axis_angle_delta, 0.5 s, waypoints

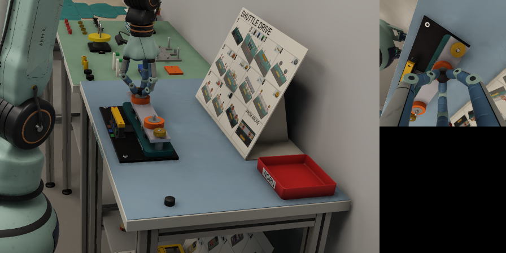R 281 202 90, 3 -1 -100, 100 -1 3, 15, tips 0 -15 146, 13 8 146, -14 8 146. Base. Camera -56 -1230 639, 29 87 -40, 96 -29 8

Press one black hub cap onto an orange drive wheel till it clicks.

position: -0.1 0.0 -1.1; gripper: 1.7; thumb: 0.0 2.5 -1.6; index: -3.0 -1.9 -2.4; middle: 3.0 -1.9 -2.4
